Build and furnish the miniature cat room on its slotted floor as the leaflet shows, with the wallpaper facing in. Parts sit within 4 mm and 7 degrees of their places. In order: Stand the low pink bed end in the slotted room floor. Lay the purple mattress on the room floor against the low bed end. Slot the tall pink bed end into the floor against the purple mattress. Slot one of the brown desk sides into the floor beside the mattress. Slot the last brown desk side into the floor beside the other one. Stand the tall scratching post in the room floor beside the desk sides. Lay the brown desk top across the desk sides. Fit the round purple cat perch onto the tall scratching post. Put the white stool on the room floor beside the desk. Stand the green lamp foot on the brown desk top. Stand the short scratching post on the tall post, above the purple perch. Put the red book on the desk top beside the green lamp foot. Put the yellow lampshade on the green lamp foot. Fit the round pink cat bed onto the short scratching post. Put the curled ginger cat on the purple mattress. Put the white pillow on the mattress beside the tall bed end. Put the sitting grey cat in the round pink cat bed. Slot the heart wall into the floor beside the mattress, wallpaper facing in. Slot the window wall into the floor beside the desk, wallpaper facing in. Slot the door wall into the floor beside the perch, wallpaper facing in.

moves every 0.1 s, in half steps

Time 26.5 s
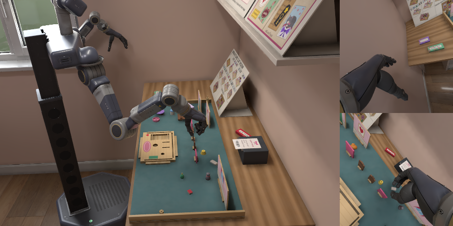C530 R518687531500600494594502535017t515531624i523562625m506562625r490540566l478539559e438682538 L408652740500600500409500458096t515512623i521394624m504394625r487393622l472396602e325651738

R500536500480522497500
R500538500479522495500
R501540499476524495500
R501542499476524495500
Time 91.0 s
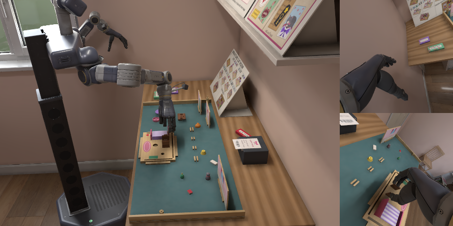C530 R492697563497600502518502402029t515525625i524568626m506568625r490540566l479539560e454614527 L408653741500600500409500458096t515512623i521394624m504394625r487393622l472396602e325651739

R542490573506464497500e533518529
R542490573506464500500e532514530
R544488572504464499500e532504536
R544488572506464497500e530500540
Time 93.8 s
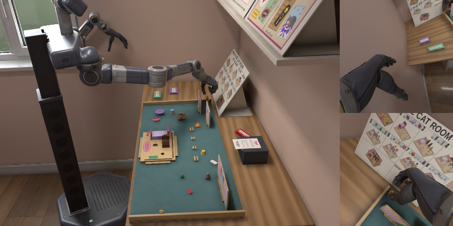C530 R548702664494598520596500527029t515525625i524568626m506568625r490540566l479539560e477640583 L408653741500600500409500458096t515512623i521394624m504394625r487393622l472396602e324651738

R497504497
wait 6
R497498497
hold
R499498496
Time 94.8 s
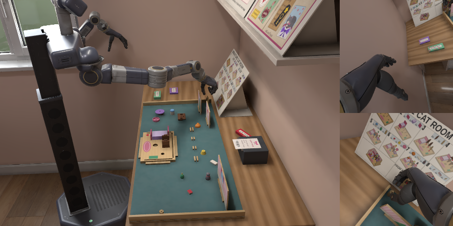C530 R547702663495598520596500527029t515525625i524568626m506568625r490540566l479539560e477641583 L408653741500600500409500458096t515512623i521394624m504394625r487393622l472396602e324651738

hold
hold
R497500497500496500500
R497502497500490500500
R499504496500486500500e500506503
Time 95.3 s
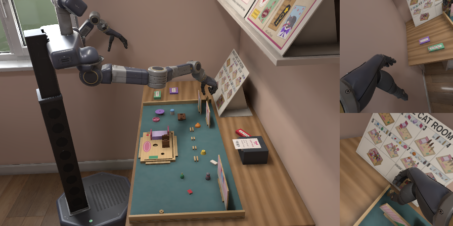C530 R547703663494598520596500529029t515525625i524568626m506568625r490540566l479539560e477641583 L408653741500600500409500458096t515512623i521394624m504394625r487393622l472396602e324651738

R500504497500484500500
R500506497500482500500
R497508497500482500500
R497508497500482500500
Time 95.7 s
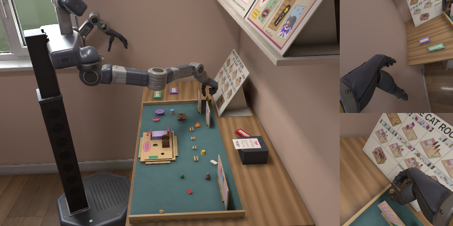C530 R548704663492598519591500541029t515525625i524568626m506568625r490540566l479539560e477643583 L408653741500600500409500458096t515512623i521394624m504394625r487393622l472396602e324651738

R499510496501484499500
R497520497500488500500
R497526497500492500500
R497526500
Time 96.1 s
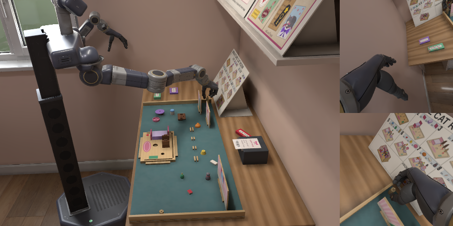C530 R547708663490598518586500551029t515525625i524568626m506568625r490540566l479539560e476647584 L408653741500600500409500458096t515512623i521394624m504394625r487393622l472396602e324651738

R499522496
R499512496
hold
hold
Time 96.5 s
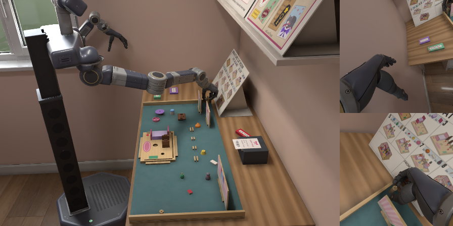C530 R547712663490598518586500551029t515525625i524568626m506568625r490540566l479539560e476649585 L408653741500600500409500458096t515512623i521394624m504394625r487393622l472396602e324651738

hold
Rt500507500i500494500m500495500
hold
Ri500493500m500495500
Rt500506500i500493500m500494500
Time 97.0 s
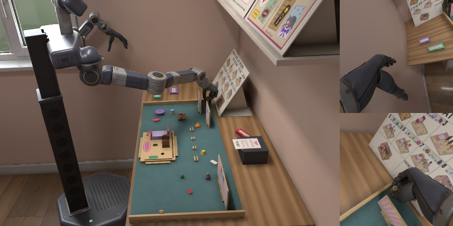C530 R547712663490598518586500551016t515531625i524562626m506563626r490540566l479539560e476649585 L408653741500600500409500458096t515512623i521394624m504394625r487393622l472396602e324651738

Rt500506500i500494500m500495500
Ri500493500m500494500
Rt500501499i500498499m500494499
Rt500504499i499496499m500499500
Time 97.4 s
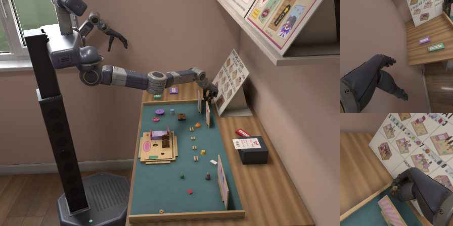C530 R547712663490598518586500551010t515533625i525557626m506557626r490540566l479539560e476649585 L408653741500600500409500458096t515512623i521394624m504394625r487393622l472396602e324651738

Rt501510497i499496498m500498498r500500499l500500499
Rt501511497r500500497l500500497
R497494497t501509498
R499488499i499495499r500500497
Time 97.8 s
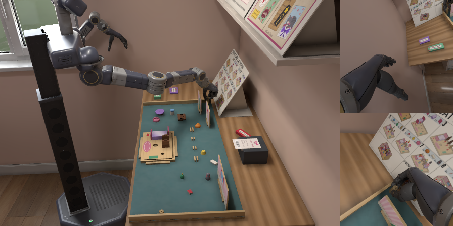C530 R547711663490598518586500551009t514535625i525558626m506559625r490540563l479539557e476649585 L408653741500600500409500458096t515512623i521394624m504394625r487393622l472396602e324651738

R499478499t501507498r500500497l500500498
R499472499i498494498l500500498e504480499
R499470496r500501498l500501498
R497474497t502508498l500501498
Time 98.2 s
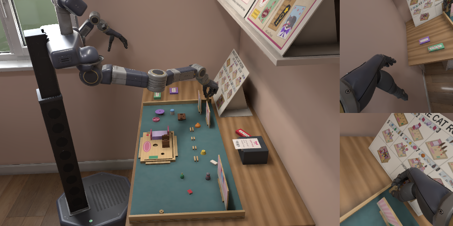C530 R547706663490598518586500551008t514535625i524557626m506558625r490540561l478540555e476645583 L408653741500600500409500458096t515512623i521394624m504394625r487393622l472396602e324651738

R497482497r500501499
Rr500501499
Rr500501499
R497498500r500501499
Rm500497499l500500499
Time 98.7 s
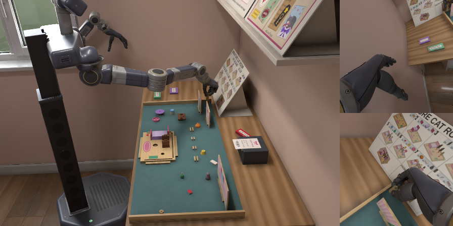C530 R547704663490598518586500551008t514535625i524558626m506558625r490542559l478540554e477644583 L408653741500600500409500458096t515512623i521394624m504394625r487393622l472396602e324651738

R497490497t503509497r500500499
R499476496
R495454489500496500500
R485432476499490499500l501501499
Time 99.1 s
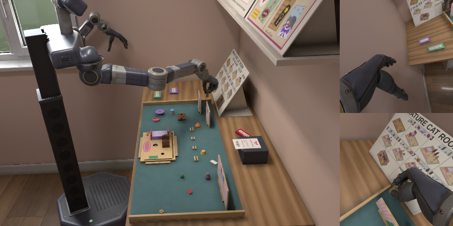C530 R547697661490598517585500553008t515535624i524558626m506558625r490542558l478540553e477642581 L408653741500600500409500458096t515512623i521394624m504394625r487393622l472396602e324651738

R476424454499482496500t502509498r499501499
R465432434497474494500e496472418
R455450421494468494500e489484413
R452468415494464494500e481496413
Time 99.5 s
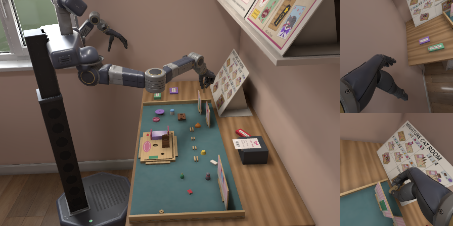C530 R539684647491599512573498569008t515535625i524558626m506558625r490543558l479541552e476637564 L408653741500600500409500458096t515512623i521394624m504394625r487393622l472396602e324651738

R452480415494462494500
R451490414493462496500
R451498414494464497500
R452504415494464497500e466514436
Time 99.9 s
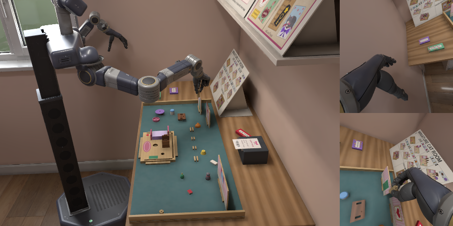C530 R529683629493600506551498586008t515535625i524558626m506558625r490543558l479541552e470639547 L408653741500600500409500458096t515512623i521394624m504394625r487393622l472396602e324651738

R452506415494462497500
R451508414493462498500
R450508415493464498500
R451510417493464498500e466508458
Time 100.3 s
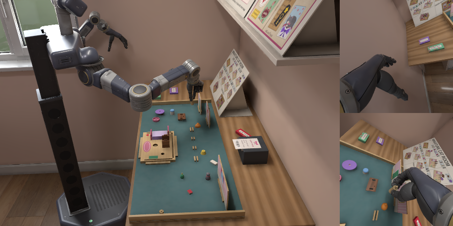C530 R519684610496600499527502596008t515535625i524558626m506558625r490543558l479541552e462643534 L408653741500600500409500458096t515512623i521394624m504394625r487393622l472396602e325651739

R452510415493462501500e467504462
R452510415493462501500e467504465
R452510415493464501500e465506467
R451508417493464501500e470500471
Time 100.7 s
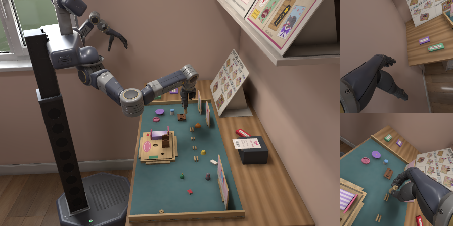C530 R509686592497600493500507600008t515535625i524558626m506558625r490543558l479541552e454643526 L408653741500600500409500458096t515512623i521394624m504394625r487393622l472396602e325651738

R451508417491462503500e467498471
R451510414491462503500e469496474
R452510415491464503500
R452508415490464504500
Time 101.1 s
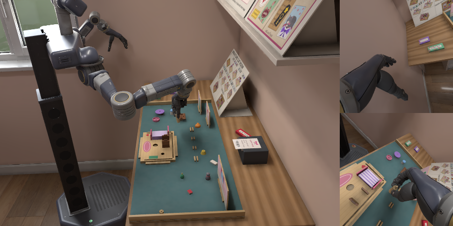C530 R499688573499599486473513595008t515535625i524558626m506558625r490543558l479541552e446643519 L408653740500600500409500458096t515512623i521394624m504394625r487393622l472396602e325651738

R451508417490464504500
R451510417491464505500e468488478
R451514417491464505500e469484479
R452516415491464505500e468466478
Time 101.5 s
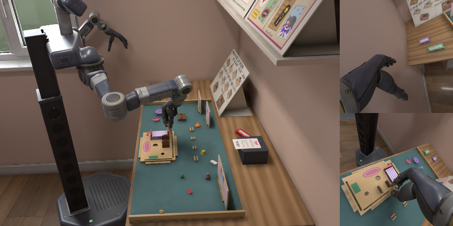C530 R490690557501598480451518585008t515535625i524558626m506558625r490543558l479541552e438641514 L408652740500600500409500458096t515512623i521394624m504394625r487393622l472396602e325651739

R454526420490466507500e469454479
R456542425490468507500e475466485
R466550441493476504500e480494491
R480548467497486503500e492510497
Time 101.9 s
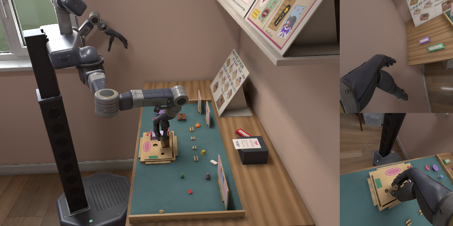C530 R481700541502597474431520570008t515535625i524558626m506558625r490543558l479541552e432635510 L408652740500600500409500458096t515512623i521394624m504394625r487393622l472396602e325651738

R490538484499494501500
R497522494
R497510500
hold
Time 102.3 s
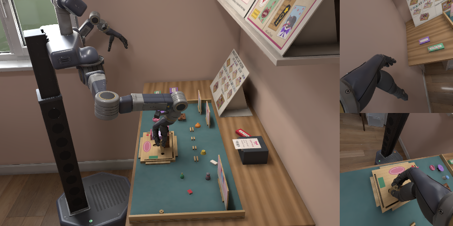C530 R480705540502596474430520568008t515535625i524558626m506558625r490543558l479541552e431637510 L408653740500600500409500458096t515512623i521394624m504394625r487393622l472396602e325651739

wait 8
R499500501
hold
hold
hold
R499504499
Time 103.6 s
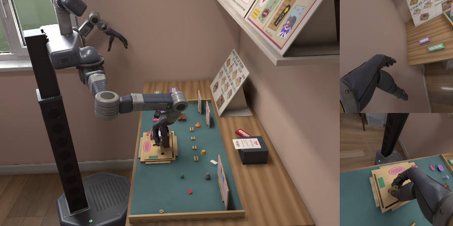C530 R480705540502596474430520568008t515535625i524558626m506558625r490543558l479541552e431638510 L408653740500600500409500458096t515512623i521394624m504394625r487393622l472396602e325651739

R500512500
R499514501
R497512500
R499508499
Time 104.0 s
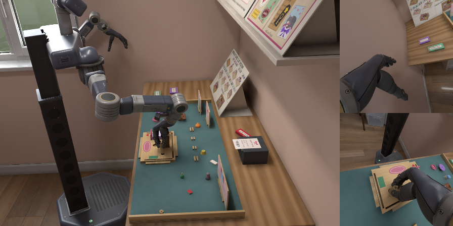C530 R480707540502596474430520568008t515535625i524558626m506558625r490543558l479541552e432639511 L408653740500600500409500458096t515512623i521394624m504394625r487393622l472396602e325651739

R499506499
R496504501
R494502503501500501500
R497500503503500503500
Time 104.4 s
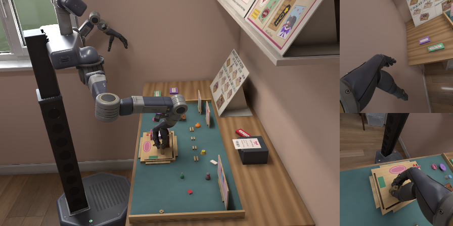C530 R480709540502597474430520568008t515535625i524558626m506558625r490543558l479541552e432640511 L408653740500600500409500458096t515512623i521394624m504394625r487393622l472396602e325651739

R500500500506500506500
R503500494511500512500
R506502492514500514500
R506504492514500514500
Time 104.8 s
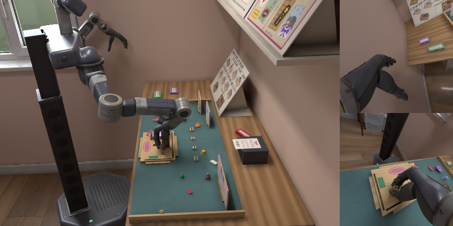C530 R480709540494598481429509569008t515535625i524558626m506558625r490543558l479541552e435642512 L408653740500600500409500458096t515512623i521394624m504394625r487393622l472396602e325651739

R504504493512500513500e527506513
R504504496508500509500e521498510
R502504496504500504500
R499504499e508492503
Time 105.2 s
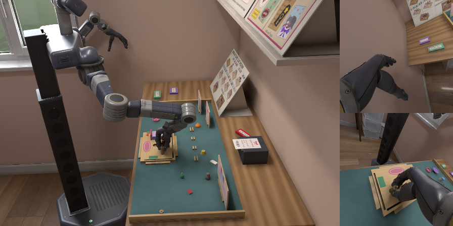C530 R481710539487598488428499570008t515535625i524558626m506558625r490543558l479541552e438642515 L408652740500600500409500458096t515512623i521394624m504394625r487393622l472396602e325651738

R499504499e507486502
R499502499e503490500
Re500498500
hold
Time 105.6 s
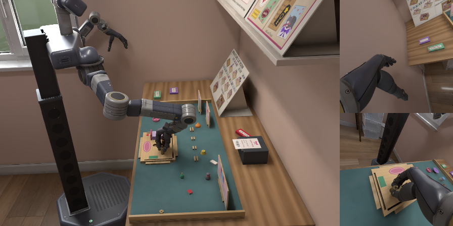C530 R481711539487598488428499570008t515535625i524558626m506558625r490543558l479541552e439640515 L408653740500600500409500458096t515512623i521394624m504394625r487393622l472396602e325651738

hold
hold
Rt501505499i499497499m500499500
Rt501500500i500499500m500499500
Rt500498500i500502500m500502500
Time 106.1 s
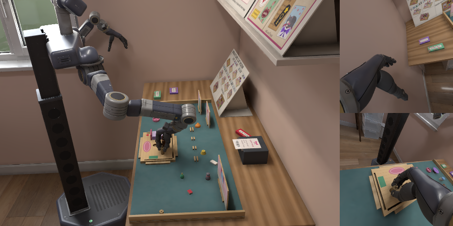C530 R481711539487598488428499570010t515534625i524559626m506559625r490543558l479541552e439641515 L408653740500600500409500458096t515512623i521394624m504394625r487393622l472396602e325651738

Rt500497500i500503500m500503500
Rt500497500i500504500m500505500
Rt500493500i500508500m500508500r500500502l500499502
Rt500495500m500505500r500498503l501498503
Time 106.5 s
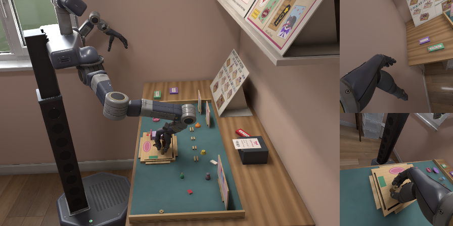C530 R481711539487598488428499570021t515529625i524565626m506565625r490542559l478541553e439641515 L408653740500600500409500458096t515512623i521394624m504394625r487393622l472396602e325651738

Rt500497499i499504499r500499503l501498503
Rr501497504l501498503
Rl500499503
R499492499i500499500r500499503l500500502
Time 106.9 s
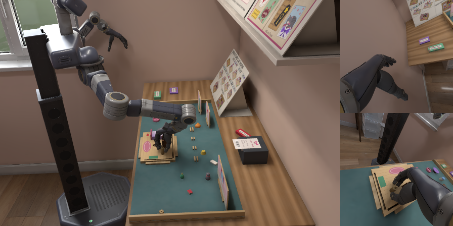C530 R481711539487598488428499570025t515527624i523567625m506566625r490540563l479538556e439641515 L408652740500600500409500458096t515512623i521394624m504394625r487393622l472396602e325651738

R499480499r500500502l500500502
R497460500e502470496
R499438501r500500502l500500502e502442496
R499420501e501428499 Le499498499
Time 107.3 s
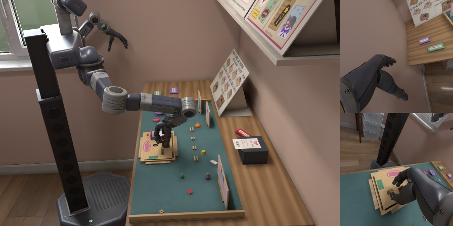C530 R481700539487598488428499570024t515527624i524566625m506566625r490540565l479539559e439634514 L408652740500600500409500458096t515512623i521394624m504394625r487393622l472396602e325651738

R499412499r500501501e501424501
R497424500e497440503
R497444500e500450506
R500468500e504466507
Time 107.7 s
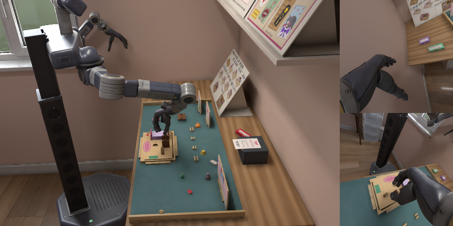C530 R481686539487598488428499570024t515527624i524566625m506566625r490540566l479539560e438620514 L408652741500600500409500458096t515512623i521394624m504394625r487393622l472396602e325651738

R500488500e501484504
hold
hold
B500500499
B501498491
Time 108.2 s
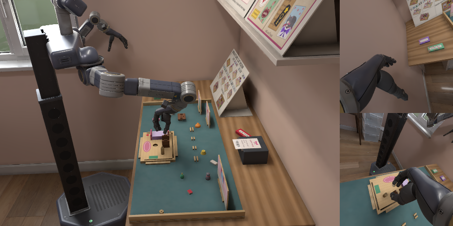C530 R481685539487598488428499570024t515527624i524566625m506566625r490540566l479539560e438618515 L408652740500600500409500458096t515512623i521394624m504394625r487393622l472396602e325651738

B502494477
B503491461
R500502494 B503488448
B504485438
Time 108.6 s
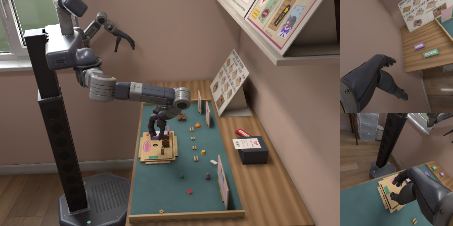C530 R474685524486598489436499577024t515527624i524566625m506566625r490540566l479539560e429618504 L423653733500600499405500468096t515512623i521394624m504394625r487393622l472396602e340651739

B505484433
B505484431
B504485434
B504487442
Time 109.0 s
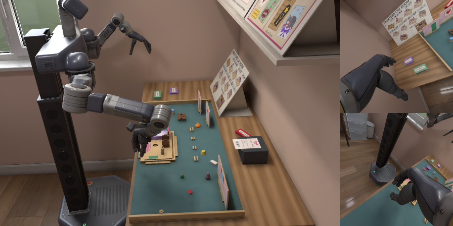C530 R457686497484598493453499588024t515527624i524566625m506566625r490540566l479539560e409618487 L450653712500600500401500488096t515512623i521394624m504394625r487393622l472396602e369651736

B503489454
R497496503500500500500 B502492468
B501496484
R498498504
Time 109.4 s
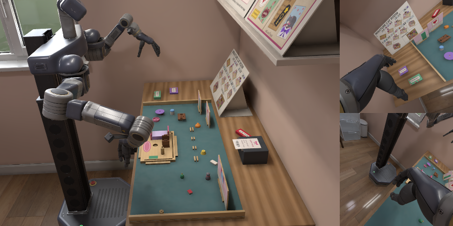C530 R446686485483598495463499593024t515527624i524566625m506566625r490540566l479539560e397618481 L461652699500600500400500498096t515512623i521394624m504394625r487393622l472396602e384651731

hold
hold
hold
hold
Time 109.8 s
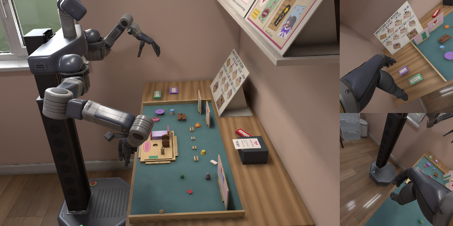C530 R447685486483598494463499593024t515527624i524566625m506566625r490540566l479539560e398618481 L461653700500600500400500498096t515512623i521394624m504394625r487393622l472396602e384651732

hold
Re497516497
Re493528496
R497498503t500496500i500504500m500504500e493532496
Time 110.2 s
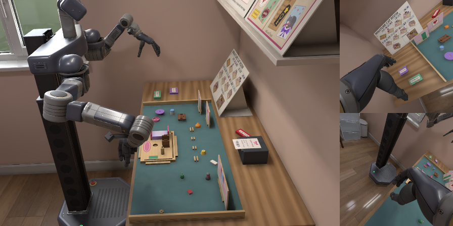C530 R447685485483598494463499593024t515527624i524566625m506566625r490540566l479539560e397621480 L461653700500600500400500498096t515512623i521394624m504394625r487393622l472396602e384651732

R503500511500504500500t500488500i500512500m500512500e499512499
R509504524499510499500t500485500i500516500m500515500e500498500
R519506546497518497500i500512500e497498500
R525510564496526496500e492502500
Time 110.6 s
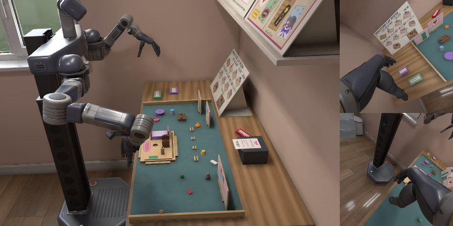C530 R449686491484599494470500595052t515514624i524581625m506580625r490540566l479539560e396622480 L461652700500600500400500498096t515512623i521394624m504394625r487393622l472396602e384651732

R531510576496532496500m500502500e493508498
R533510581497536494500e490516498
R535512586497536494500e493518498
R535514586497536494500e499516499
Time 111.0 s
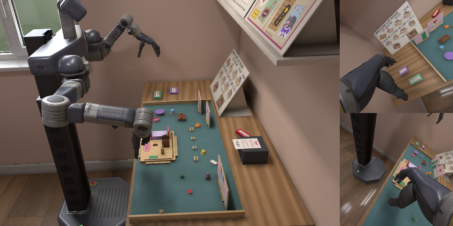C530 R457689508485599495495504600056t515512624i524582625m506582625r490540566l479539560e395625480 L461653700500600500400500498096t515512623i521394624m504394625r487393622l472396602e384651732

R536512584496536493500e501508499
R536514584496536493500e508502500
R535514586497536494500e518498502
R535514586497536494500e524496502
